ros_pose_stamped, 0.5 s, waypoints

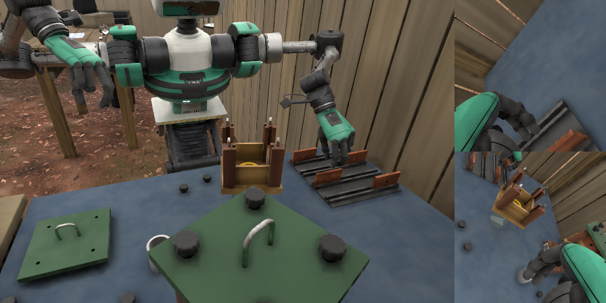R 405 -281 294, 13 -7 -99, 54 84 1, 44, tips 15 17 125, 23 76 126, 7 76 125, -10 40 66, -22 39 60. L 519 308 97, 1 20 -98, -100 1 0, 24, tips 15 -27 124, 23 -67 126, 6 -67 125, -10 -40 66, -22 -39 60. Base. Camera 1057 -170 513, -82 26 -51, 30 95 0
right_pose: {position: {x: 0.4051, y: -0.2813, z: 0.2939}, orientation: {x: 0.280, y: 0.957, z: -0.016, w: 0.070}}
right_gripper: {position: 0.0442}
right_thumb: {thumb_x: 0.0149, thumb_y: 0.0170, thumb_z: 0.1247}
right_index: {index_x: 0.0235, index_y: 0.0762, index_z: 0.1257}
right_middle: {middle_x: 0.0066, middle_y: 0.0763, middle_z: 0.1253}
right_ring: {ring_x: -0.0097, ring_y: 0.0403, ring_z: 0.0662}
right_little: {little_x: -0.0216, little_y: 0.0393, little_z: 0.0595}
left_pose: {position: {x: 0.5191, y: 0.3085, z: 0.0971}, orientation: {x: -0.699, y: 0.709, z: 0.069, w: 0.072}}
left_gripper: {position: 0.0245}
left_thumb: {thumb_x: 0.0151, thumb_y: -0.0271, thumb_z: 0.1244}
left_index: {index_x: 0.0233, index_y: -0.0665, index_z: 0.1258}
left_middle: {middle_x: 0.0060, middle_y: -0.0666, middle_z: 0.1254}
left_ring: {ring_x: -0.0101, ring_y: -0.0397, ring_z: 0.0659}
left_little: {little_x: -0.0217, little_y: -0.0388, little_z: 0.0595}
base: {forward: 0.0000, left: 0.0000, turn_left: 0.000}

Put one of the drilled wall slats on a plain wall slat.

right_pose: {position: {x: 0.4051, y: -0.2815, z: 0.2939}, orientation: {x: 0.280, y: 0.957, z: -0.016, w: 0.070}}
right_gripper: {position: 0.0438}
right_index: {index_x: 0.0235, index_y: 0.0763, index_z: 0.1257}
right_ring: {ring_x: -0.0098, ring_y: 0.0403, ring_z: 0.0659}
right_little: {little_x: -0.0215, little_y: 0.0390, little_z: 0.0591}
left_pose: {position: {x: 0.5184, y: 0.3095, z: 0.0499}, orientation: {x: -0.710, y: 0.697, z: 0.070, w: 0.071}}
left_gripper: {position: 0.0248}
left_thumb: {thumb_x: 0.0152, thumb_y: -0.0264, thumb_z: 0.1244}
left_index: {index_x: 0.0231, index_y: -0.0670, index_z: 0.1259}
left_middle: {middle_x: 0.0060, middle_y: -0.0667, middle_z: 0.1254}
left_ring: {ring_x: -0.0101, ring_y: -0.0397, ring_z: 0.0660}
left_little: {little_x: -0.0214, little_y: -0.0389, little_z: 0.0596}
base: {forward: -0.0001, left: 0.0000, turn_left: 0.000}
